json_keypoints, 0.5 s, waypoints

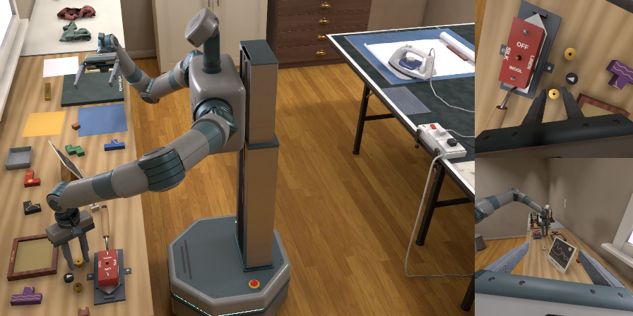R 489 -197 1082, 23 95 -23, 96 -26 -11, 128. L 550 483 821, 0 0 -100, 86 52 0, 39. Base. Camera 281 1664 2016, -15 -80 -58, -98 18 1
{"right": {"points": [462.2, -310.7, 1109.4, 418.5, -178.0, 1090.7, 560.5, -216.0, 1073.9]}, "left": {"points": [549.7, 482.8, 940.8, 575.5, 498.1, 820.9, 524.8, 467.4, 820.8]}, "base": [0.0, 0.0, 0.000]}

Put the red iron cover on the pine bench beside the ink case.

{"right": {"points": [462.0, -310.6, 1109.4, 418.2, -177.9, 1090.7, 560.3, -215.9, 1074.0]}, "left": {"points": [534.0, 480.0, 1011.6, 561.8, 502.7, 893.3, 506.7, 481.3, 891.1]}, "base": [0.0, 0.2, 0.000]}
